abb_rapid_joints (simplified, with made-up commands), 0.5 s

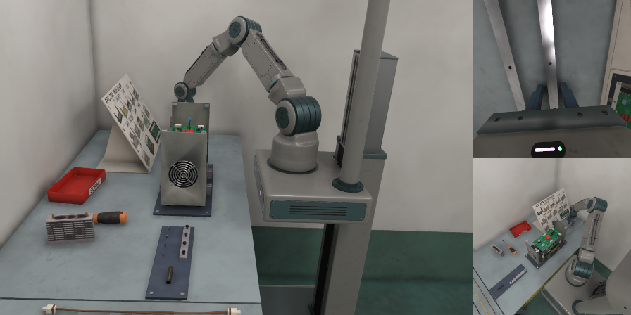R joints 62 52 20 92 -24 41 -121, 431 -420 14, 0 1 -100, 100 0 0, 36. Torso joints 505. Base. Camera 320 1250 639, -6 -92 -38, -100 4 6
MoveAbsJ [62.4,52.1,20.1,91.7,-24.0,40.7,-120.9], v10, fine, tool0;
g_MoveTo 35.6;
Set_torso [504.9];
Set_base [0.0,0.0,0.0];

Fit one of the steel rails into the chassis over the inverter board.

g_MoveTo 21.5;
Set_base [0.1,0.0,0.0];
